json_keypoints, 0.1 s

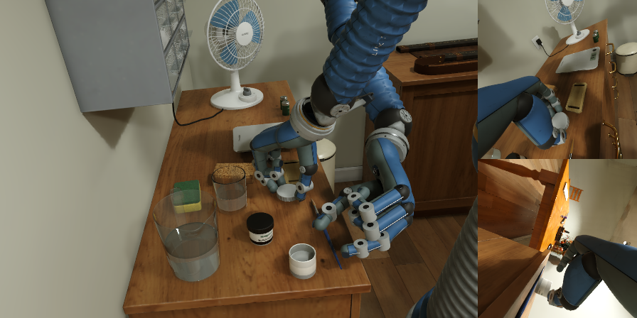R 602 195 57, 88 38 -27, -40 92 0, 36, tips 26 32 198, 27 118 200, 11 70 120, -19 65 106. L 670 -18 32, 0 0 -100, -67 74 0, 47, tips 26 -38 198, 42 -112 200, 11 -111 200, -18 -65 99. Camera 759 775 578, 2 -87 -50, -99 3 -10
{"right": {"points": [496.2, 149.0, 89.6, 613.3, 169.0, 56.8, 591.1, 220.4, 56.7], "thumb": [26.2, 32.2, 198.0], "index": [26.8, 118.4, 199.6], "middle": [10.6, 69.8, 119.6], "ring": [-18.6, 64.9, 106.4]}, "left": {"points": [669.4, -18.1, 152.4, 647.0, 7.5, 32.5, 692.1, -42.7, 32.3], "thumb": [26.3, -38.5, 197.7], "index": [41.8, -112.3, 199.8], "middle": [11.3, -111.4, 199.6], "ring": [-18.3, -64.8, 98.9]}}

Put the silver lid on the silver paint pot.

{"right": {"points": [495.8, 148.9, 89.9, 612.9, 169.1, 57.1, 590.8, 220.2, 57.0], "thumb": [26.2, 32.5, 198.0], "index": [26.7, 117.6, 199.6], "middle": [10.5, 70.2, 119.4], "ring": [-18.6, 64.9, 106.5]}, "left": {"points": [670.7, -3.9, 184.2, 653.2, 16.2, 64.3, 687.9, -23.1, 64.1], "thumb": [27.5, -50.3, 195.6], "index": [40.8, -104.6, 198.7], "middle": [11.3, -105.5, 197.3], "ring": [-18.3, -65.7, 95.0]}}
